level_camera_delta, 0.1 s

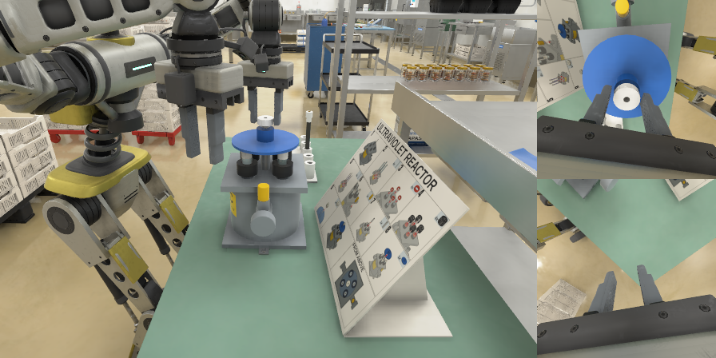R -90 192 462, 0 100 0, 85 0 -52, 32. L -5 235 760, 0 100 0, -95 0 31, 45. Base. Camera 523, 0 45 89, 100 -1 0

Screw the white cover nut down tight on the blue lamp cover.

R500500500 L500500500500498500500
